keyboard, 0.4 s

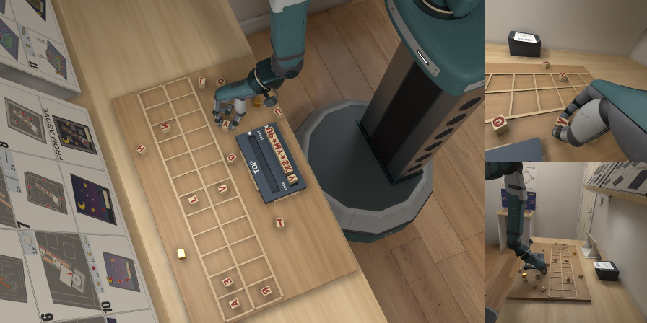R -17 1169 601, -14 89 -44, -95 0 30, 5, tips 15 31 124, 16 59 126, 7 44 70. Base. Camera 1206, 2 92 39, 100 -2 0

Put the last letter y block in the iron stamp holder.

> d1 f1 k10 e8 j3 x1 thumb 0 -3 1 index 0 3 1
